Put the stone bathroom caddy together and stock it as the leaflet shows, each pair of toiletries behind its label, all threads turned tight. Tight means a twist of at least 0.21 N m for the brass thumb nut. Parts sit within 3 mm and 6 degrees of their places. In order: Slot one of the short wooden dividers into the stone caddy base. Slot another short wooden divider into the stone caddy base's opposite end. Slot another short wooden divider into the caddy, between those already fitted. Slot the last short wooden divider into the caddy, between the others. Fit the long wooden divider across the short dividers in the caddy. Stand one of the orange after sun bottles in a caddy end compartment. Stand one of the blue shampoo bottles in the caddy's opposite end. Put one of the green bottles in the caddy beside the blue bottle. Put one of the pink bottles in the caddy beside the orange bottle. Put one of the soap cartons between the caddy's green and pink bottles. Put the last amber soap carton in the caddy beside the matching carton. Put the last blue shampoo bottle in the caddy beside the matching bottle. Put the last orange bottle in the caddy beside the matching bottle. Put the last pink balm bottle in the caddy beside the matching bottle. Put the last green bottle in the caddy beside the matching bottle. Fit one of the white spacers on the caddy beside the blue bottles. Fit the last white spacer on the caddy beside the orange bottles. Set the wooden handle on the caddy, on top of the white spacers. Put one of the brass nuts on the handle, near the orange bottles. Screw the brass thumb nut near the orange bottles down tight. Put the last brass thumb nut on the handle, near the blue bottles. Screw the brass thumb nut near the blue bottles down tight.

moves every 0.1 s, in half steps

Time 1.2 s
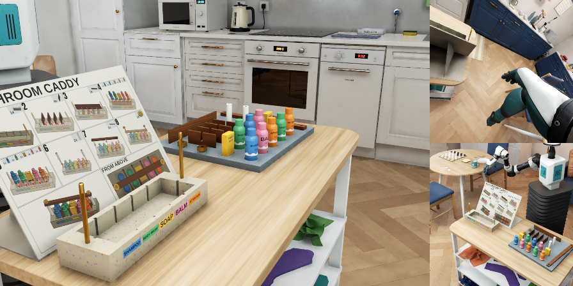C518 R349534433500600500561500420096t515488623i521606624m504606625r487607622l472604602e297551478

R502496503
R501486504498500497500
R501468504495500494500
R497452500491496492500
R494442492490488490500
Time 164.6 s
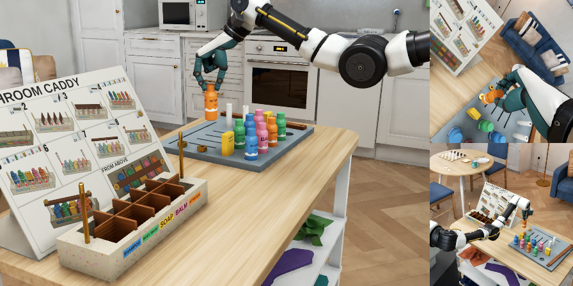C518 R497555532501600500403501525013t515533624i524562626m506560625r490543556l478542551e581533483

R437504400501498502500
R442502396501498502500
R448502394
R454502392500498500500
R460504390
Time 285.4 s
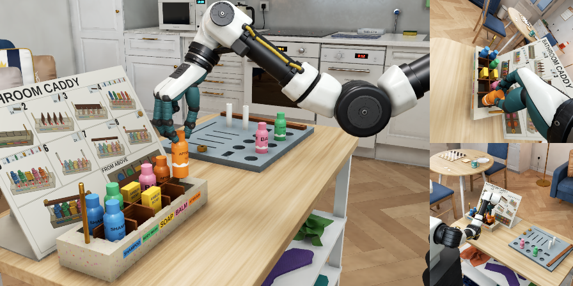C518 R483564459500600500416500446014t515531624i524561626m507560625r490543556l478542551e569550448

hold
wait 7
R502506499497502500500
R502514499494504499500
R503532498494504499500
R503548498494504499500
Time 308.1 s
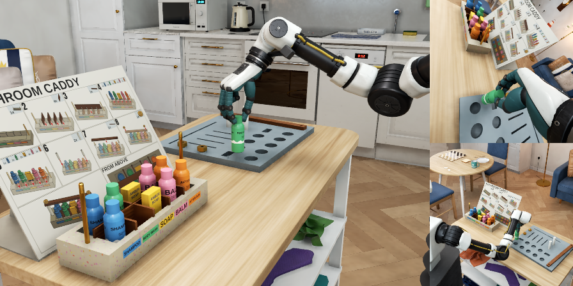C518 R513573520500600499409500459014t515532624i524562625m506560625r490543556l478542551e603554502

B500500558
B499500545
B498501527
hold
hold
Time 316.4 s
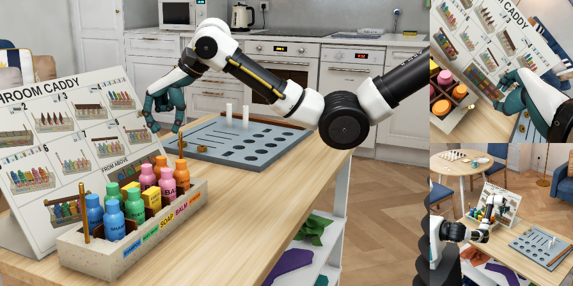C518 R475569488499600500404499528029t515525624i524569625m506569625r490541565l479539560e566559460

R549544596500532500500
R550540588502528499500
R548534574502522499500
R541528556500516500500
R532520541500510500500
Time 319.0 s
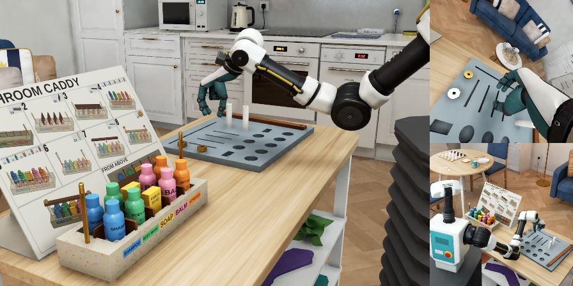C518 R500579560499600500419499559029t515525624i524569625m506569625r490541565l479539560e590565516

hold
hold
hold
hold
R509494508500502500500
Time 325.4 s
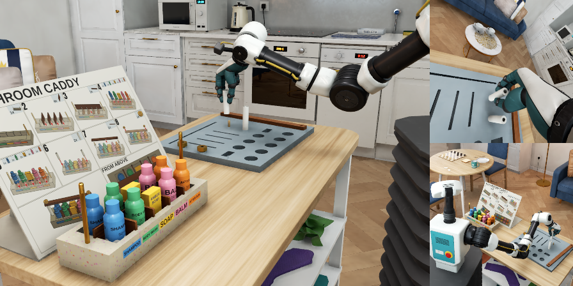C518 R511577590500600500445500584009t515532624i524559625m506554625r490542556l478542551e592556529

R453456407500488500500
R451456401500486500500
R453456400500484500500
R453458400502482499500
R453458400502482499500
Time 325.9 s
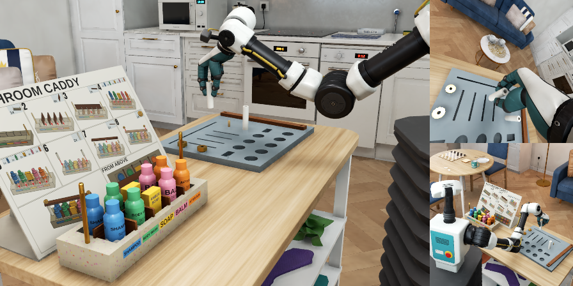C518 R497565565500600500434500575009t515532624i524559625m506554625r490542556l478542551e579557515

R451456401500482500500
R451456401500482500500
R453456400500482500500
R453458400500484500500
R455460406500486500500
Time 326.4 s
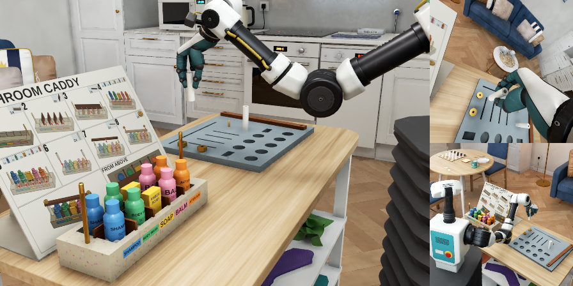C518 R484554541500600500424500565009t515532624i524559625m506554625r490542556l478542551e566552498

R459464415500488500500
R468470429500490500500
R474476444500492500500
R483486462
R494492479
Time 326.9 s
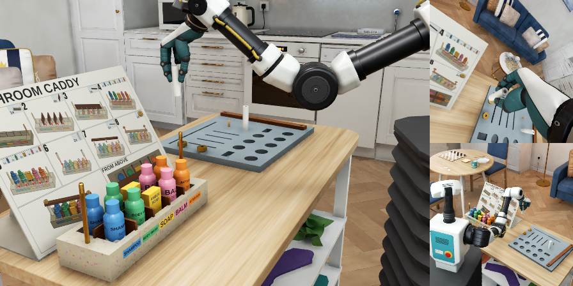C518 R477548527500600499420500560009t515532624i524559625m506554625r490542556l478542551e559546486

Ri499494498m500498499r500501500
hold
hold
B500500503
B500500512
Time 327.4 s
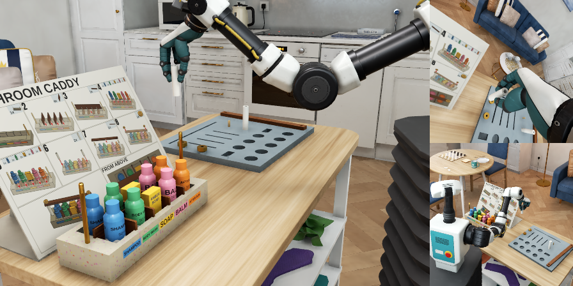C518 R477548526500600499420500560009t515532624i524559625m507555625r490543556l478542551e558546486

B500500526
B500500540
B500500552
R501500494 B500500562
B500500570
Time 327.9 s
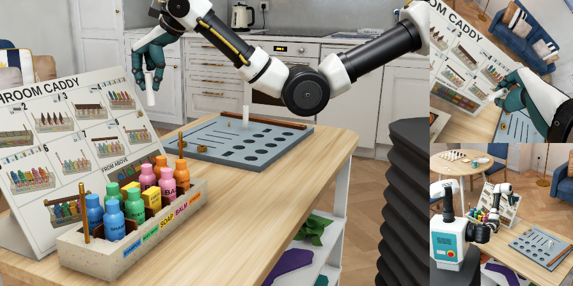C518 R462548498500600499411500545009t515532624i524559625m507555625r490543556l478542551e551546474

B500500576
B500500579
B500500579
B500500577
B500500571
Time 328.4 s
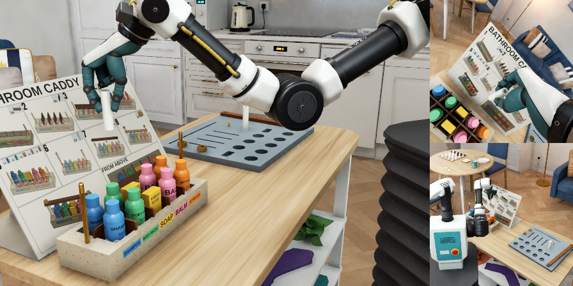C518 R450548449500600499402500519009t515532624i524559625m507555625r490543556l478542551e541546450

B500500565
B500500554
B500500542
B500500529
B500500514
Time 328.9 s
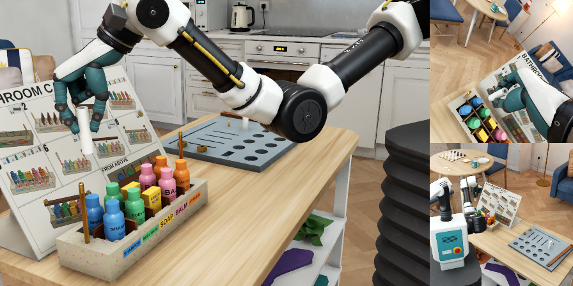C518 R449548420500600499400500504009t515532624i524559625m507555625r490543556l478542551e539546434

hold
hold
R506500501500500500500 B500500500
hold
hold
hold
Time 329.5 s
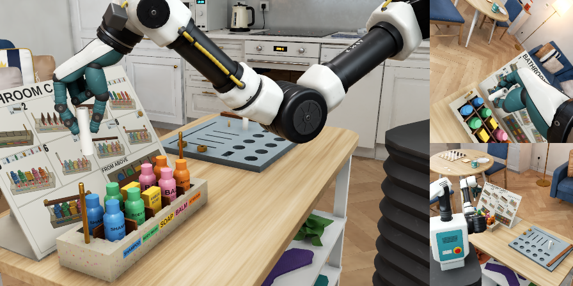C518 R449548420500600499400500504009t515532624i524559625m507555625r490543556l478542551e539546433

hold
R505496484498498501500
R507494467498496501500
R508496448497492502500
R509504440495490504500
R507516447494492502500
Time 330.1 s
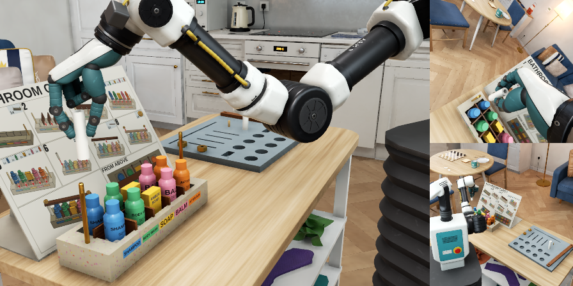C518 R450547411499600496400499499009t515532624i524559625m507555625r490543556l478542551e541545429

R506528465
R505528484
R505520494
hold
R506504498
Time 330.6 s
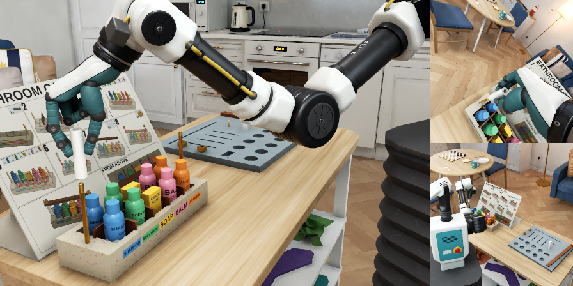C518 R450552407499600495400499498009t515532624i524559625m507555625r490543556l478542551e543547428

Rt503509497
hold
R503500498
hold
hold
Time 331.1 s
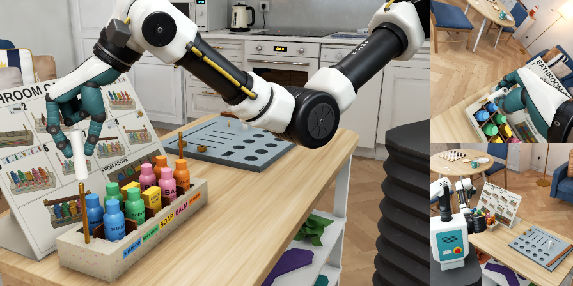C518 R450553407499600495400499498009t516533624i524559625m507555625r490543556l478542551e543547428

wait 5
R505502496501498502500
hold
R505502496501498504500
R506502498t501508498
R508506497501500504500
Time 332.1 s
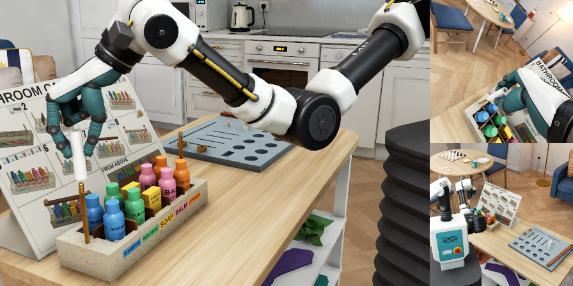C518 R450553407497600495400497497009t516533624i524559625m507555625r490543556l478542551e543548428

R506510495
R505512496
R503510498
R503510498
R505512496
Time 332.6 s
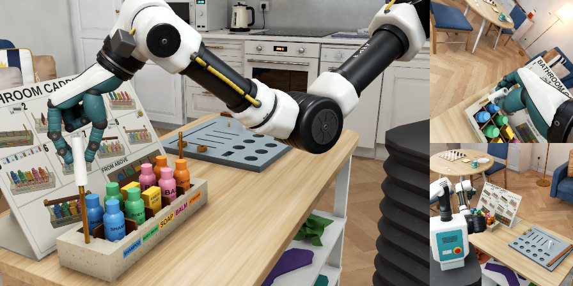C518 R450555407497600495400496497009t516532624i524559625m507555625r490543556l478542551e544549428

R506512498
R506512498501498502500
R503512498
R503512498
R503510498
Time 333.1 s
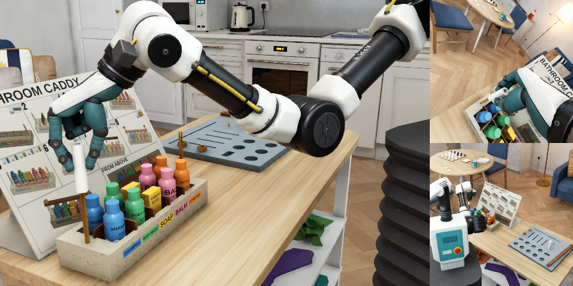C518 R450558407496600495400496497009t516532624i524559625m507555625r490543556l478542551e545551428

R506510498
R506510498
hold
hold
hold
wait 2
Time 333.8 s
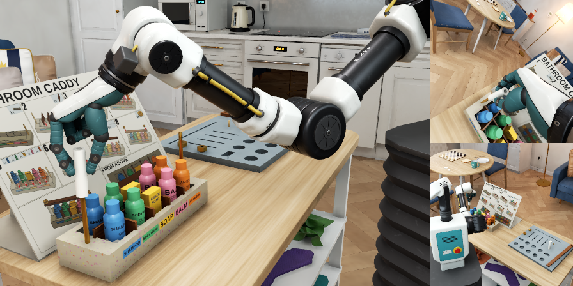C518 R450560407496600495400496497009t516532624i524559625m507555625r490543556l478542551e546552429

R505500496
R506502495
hold
hold
hold
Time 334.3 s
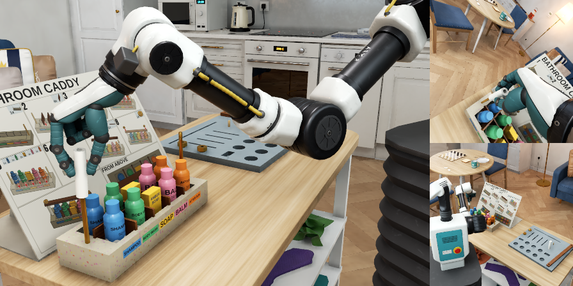C518 R450560406496600495400496497009t516533624i524559625m507555625r490543556l478542551e546552428

R504514499
R504530499
R504552499
R505562496t501509498i499493498
R506570498i498492497m499497499
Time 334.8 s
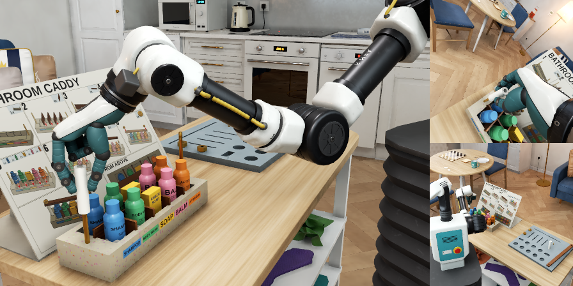C518 R450569406496600495400496497009t515533624i524559626m507555625r490543556l478542551e548556430

R506566498t501511497i498491497m499496499
R506554498t502511497
R504536499t502508498i499493498m500497499
R504518499t501502499i500497499m500500499
Rt500498500i500501500m500502500
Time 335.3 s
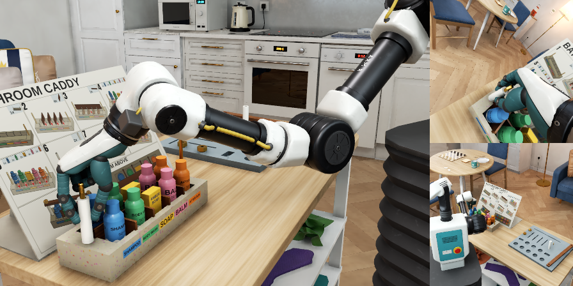C518 R450580406496600495400496497007t515534624i525560626m506553625r490543556l478542551e551560432

Rt500496500i499503500m500505500
R505500496t500495500i500505499m500506500
Rt500493500i500508499m500513500r500500503l500499504
Rt500496500i500505500m500510501r500499504l500499503
Rr500498507l501498506
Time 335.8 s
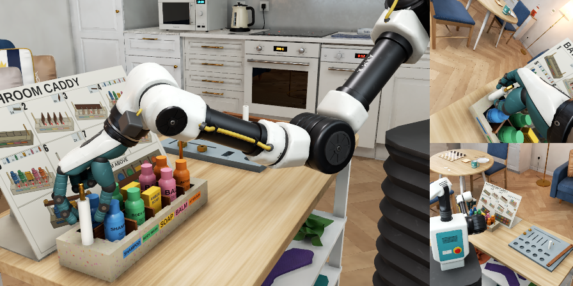C518 R450580406496600495400496497023t515527624i524566625m506564625r490543557l478541553e551560432

Rr500499504l500499503
Rr500501503l500500503
Rr500500502l500500502
Rr500500502
Rm501500500
Rr500500502l501500501
R503494498r500499501
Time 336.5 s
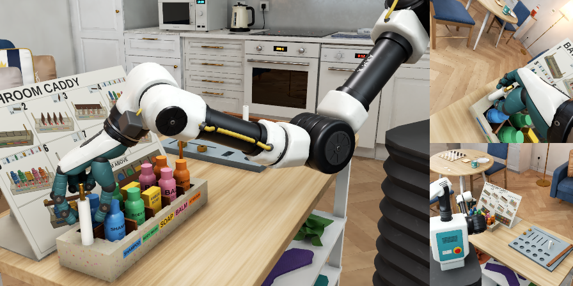C518 R450580406496600495400496497026t515526624i524568626m506567625r490541565l478539559e551560432

R504482499r500499501
R503468508500502500500r500499501
R504458522
R503456546501506502500
R504460570503510500500
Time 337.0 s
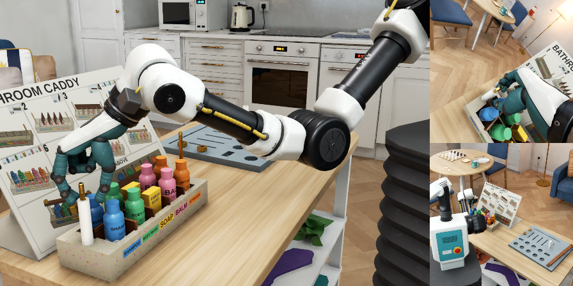C518 R450572411496600495400496499026t515526624i524568626m507567625r490540566l479540559e549559434

R504464586502516499500
R502464594502518499500
R503466592502518499500
R503468582502514499500
R503474566502510499500
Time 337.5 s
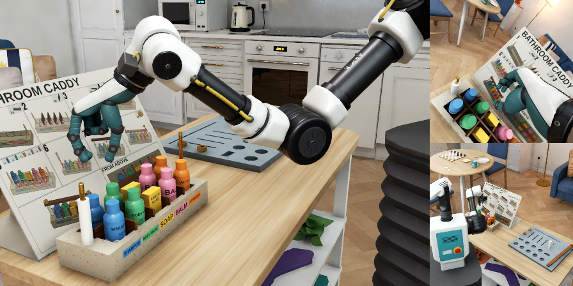C518 R450564434496600496401497513026t515526624i524568626m507567625r490540566l479540559e544560446

R502480552502508499500
R503486533
R503492513
R504498502
hold
hold
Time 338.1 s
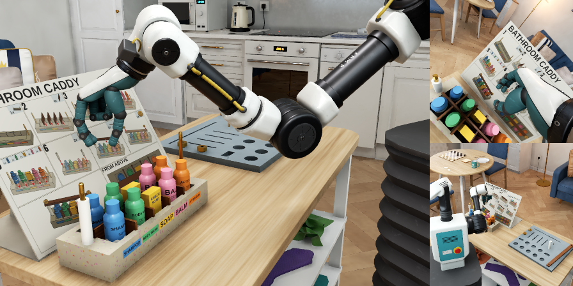C518 R449561442497600497402497517026t515526624i524568626m507567625r490540566l479540559e542559452

B498500496
B491502484
B482505467
B473508451
R512492499501500502500 B466509440
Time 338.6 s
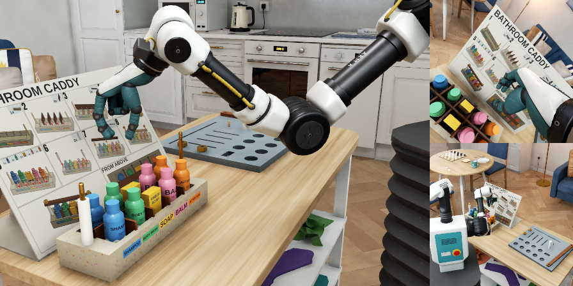C518 R457561458496600497403497525026t515526624i524568626m507567625r490540566l479540559e551559461

B461511431
B461511429
B463511433
B468509441
B474507453
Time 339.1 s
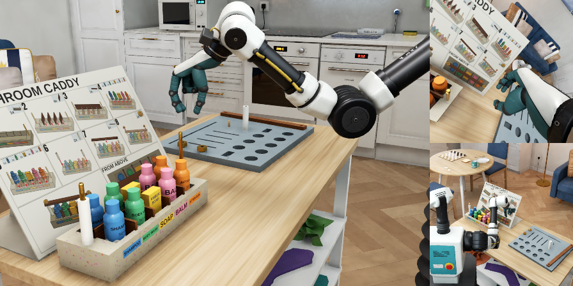C518 R489560501496600499412497547026t515526624i524568626m507567625r490540566l479540559e579559482

B481507468
hold
hold
hold
R496508508
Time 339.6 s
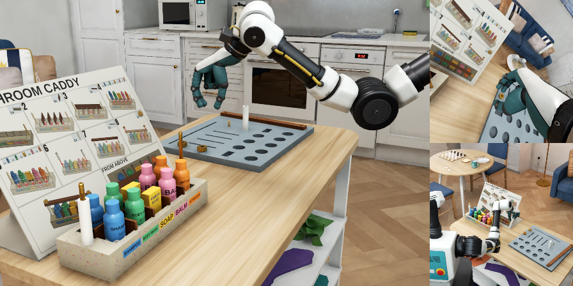C518 R498561509496600499415497552026t515526624i524568626m507567625r490540566l479540559e587558488

hold
hold
hold
hold
hold
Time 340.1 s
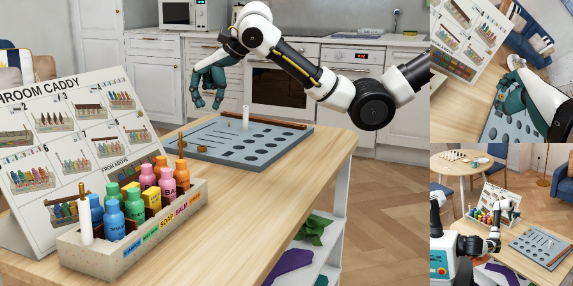C518 R497561510496600499415497552026t515526624i524568626m507567625r490540566l479540559e587558488

hold
R503500500
R507500509500502500500
R513502523
R520506542500506500500
